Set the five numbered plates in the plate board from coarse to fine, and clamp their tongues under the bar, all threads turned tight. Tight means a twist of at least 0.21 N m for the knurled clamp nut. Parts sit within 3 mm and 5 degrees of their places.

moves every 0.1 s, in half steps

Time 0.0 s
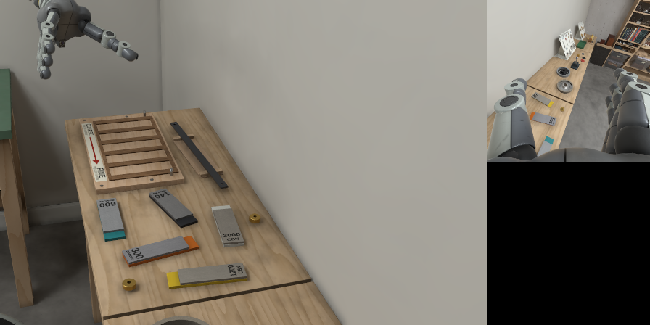C529 R423612561554533423421489440152t500408676i530590678m500590678r470590678e309605674

Rt500501500i500499500m500499500r500499500
R500498500t500509500i500491500m500491500r500491500
Rt500512500i500488500m500488500r500488500
R500498500t500511499i500489499m500489499r500489499
R500498500t500508499i500490499m500490499r500490499
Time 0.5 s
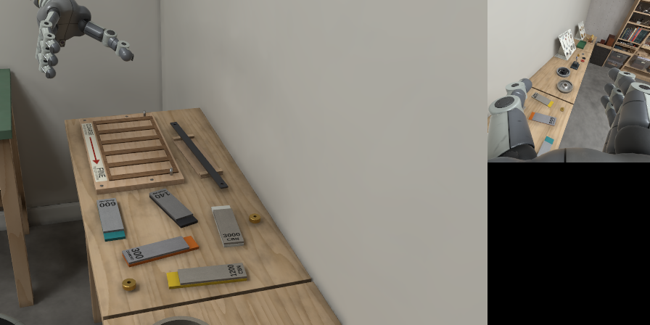C529 R423611561554533423421489440136t500419676i530578678m500578678r470578678e309605674

Rt500507500i500489500m500489500r500489500
Rt500506500i500488500m500488500r500488500
Rt500507500i500488500m500488500r500488500
Rt500507500i500488500m500488500r500488500
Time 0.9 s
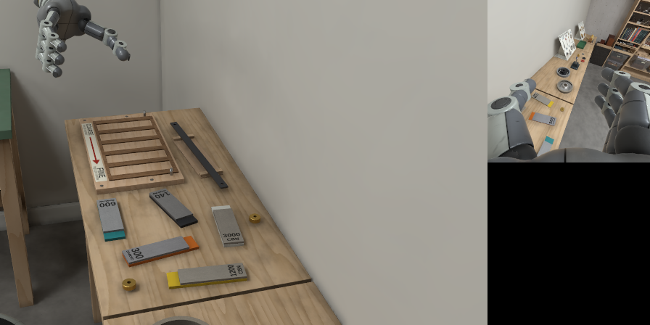C529 R423611561554533423421489440118t500425676i530566678m500566678r470566678e309605674

Rt500508499i500488500m500488500r500488500 B501500499
Rt500509499i500488500m500488500r500488500 B510500492
Rt500510499i500488500m500488500r500488500 B524500479
R509504498t500510500i500488500m500488500r500488500 B538499467
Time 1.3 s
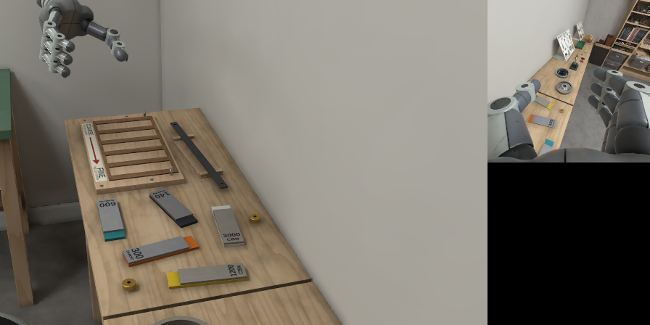C529 R424610559553532422420489441094t500434676i530552678m500552678r470552678e316605674

R507504496t500511500i500489500m500489500r500489500 B545498460
Rt500511500i500495500m500495500r500495500 B544498462
Rt500511500i500496500m500496500r500496500 B535499471
Rt500512500 B520500484
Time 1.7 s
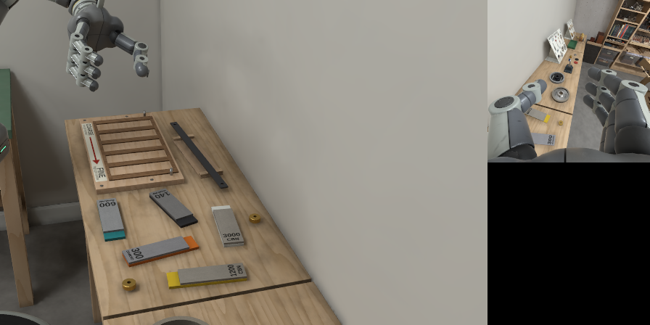C529 R441611541543533416413489452071t500447676i530541678m500541678r470541678e343604670

R495496503t500507500i500499500m500499500r500499500
Rt500506499i500495499m500495499r500495499
Rt500503500i500499500m500499500r500499500
Rt500504500i500498500m500498500r500498500
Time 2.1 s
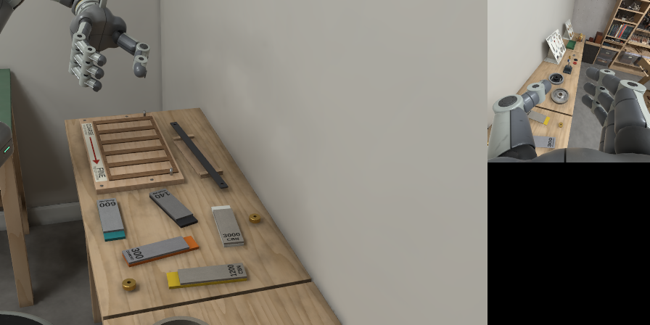C529 R441611540542533415413489453060t500455675i530538678m500538678r470538678e345605670

Rt500513498i500495499m500495499r500495499
Rt500502500i500499500m500499500r500499500
Ri500502500m500502500r500502500
Rt500497501
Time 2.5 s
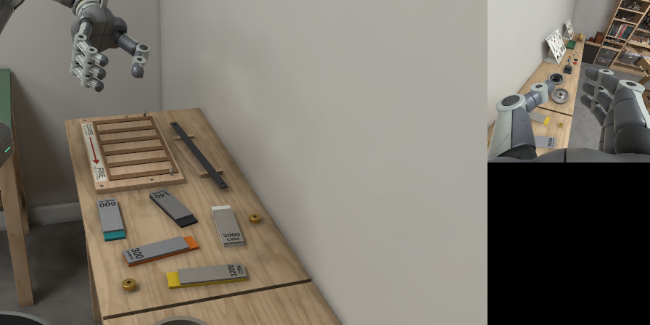C529 R441611540542533415413489452053t500461675i530537678m500537678r470537678e346605670

Rt500498501
hold
hold
R502506499
R507516497503500503500
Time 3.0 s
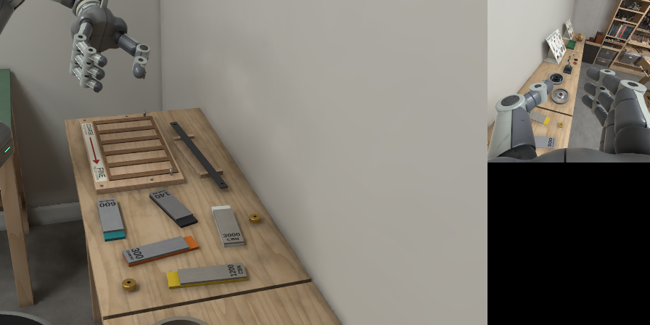C529 R441611540542533415413489452057t500458676i530539678m500539678r470539678e346605670

R513528499505500505500
R517538498507502506500
R519548496508502508500
R523560497510500511500e521486482
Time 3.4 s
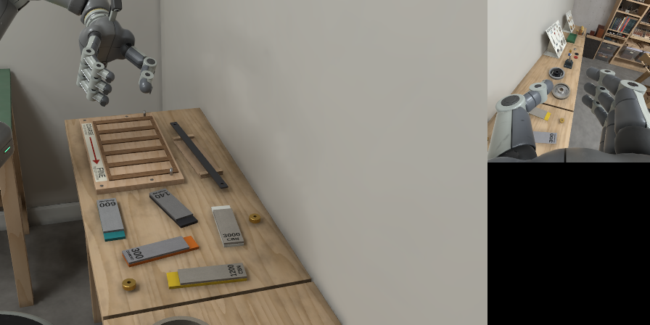C529 R445620540539539417413487453057t500458676i530539678m500539678r470539678e350604668

R525572498514500511500e523482479
R525580500516502512500e528484478
R526586504518502512500
R525594508519500515500
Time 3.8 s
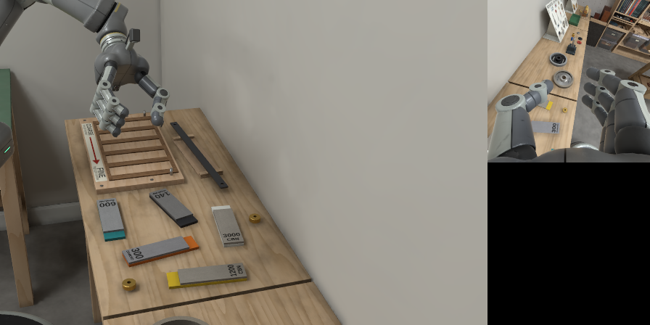C529 R451638540534552421413484452057t500458676i530539678m500539678r470539678e356601663

R524600512521500515500e534480467
R521606517523502516500e533478463
R517606523525502514500e532478460
R516604530525500514500e532478460
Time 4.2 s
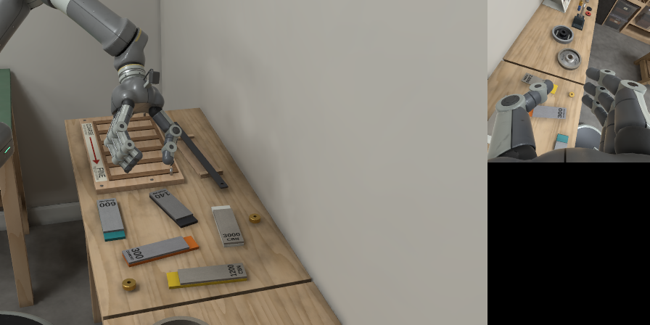C529 R455662544526567431415482451057t500458676i530539678m500539678r470539678e365598656

R514604538527500515500e530476458
R512600546530502513500e529476453
R508594553530502513500e525476453
R505586559530500513500e523476452
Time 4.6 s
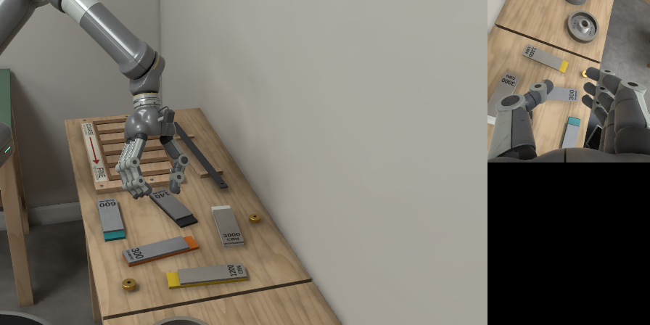C529 R458685554516583446416483449057t500458676i530539678m500539678r470539678e372595647

R503576564528500511500e521478454
R505568567529502509500e519478453
R504558571529500509500e517478453
R504548573529500509500e513480454
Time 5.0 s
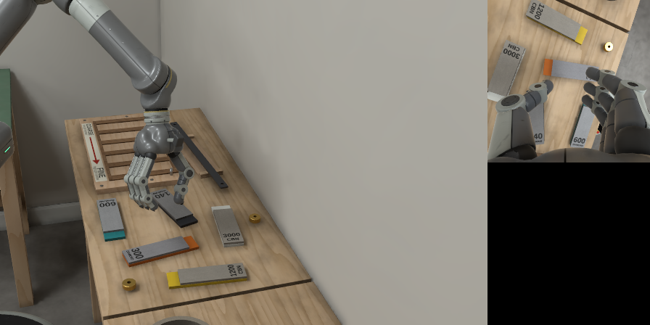C529 R458701570509593464417487446057t500458676i530539678m500539678r470539678e376591638

R501536574527500508500e510480455
R502528572525500506500e508482459
R503520568523500505500e507482463
R502514564521500505500e506484464
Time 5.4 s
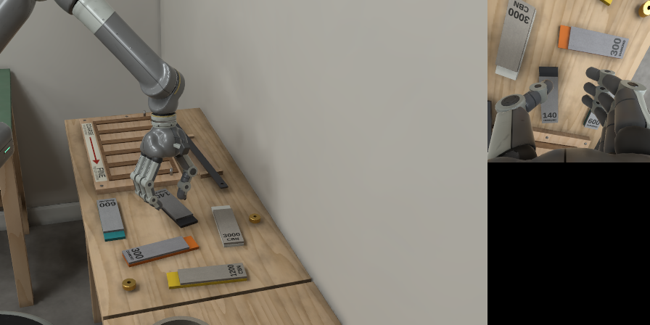C529 R459708586503598482417493445057t500458676i530539678m500539678r470539678e378587630

R503506558519500505500e503486468
R502502552518498504500e502490472
R502500546516498502500e500490475
R499498539512500501500e501490480
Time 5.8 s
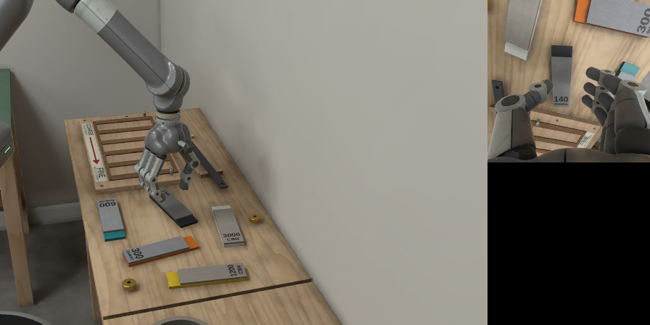C529 R459709599501600494418498443057t500458676i530539678m500539678r470539678e379585624

R501496531510500502500e500492484
R501496523508500502500e501496488
R501498515e500498492
Re501498496
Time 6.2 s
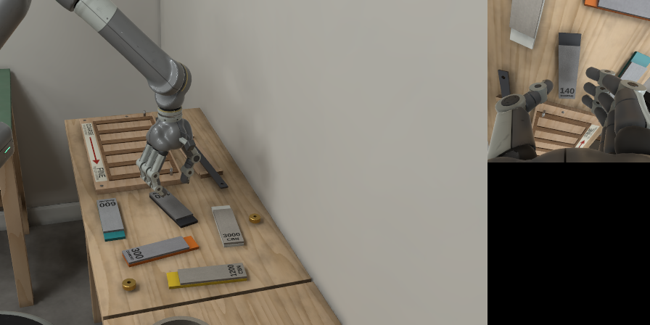C529 R459708604500600499418500443057t500458676i530539678m500539678r470539678e379584622

hold
hold
hold
hold
R500512500
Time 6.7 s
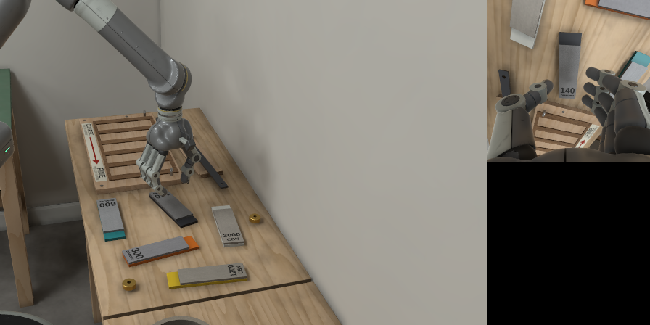C529 R459708604500600500418500443057t500458676i530539678m500539678r470539678e379584622

R500524500
R500534500
R500538498
R500540498
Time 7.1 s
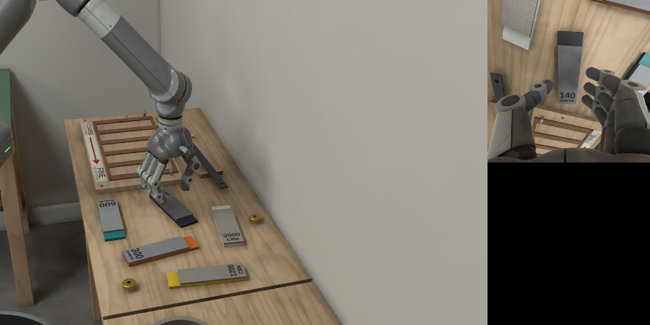C529 R459715604500600499418499443057t500458676i530539678m500539678r470539678e382587623

R500540498502500500500
R500536500
R500530500500500500500
R500520500
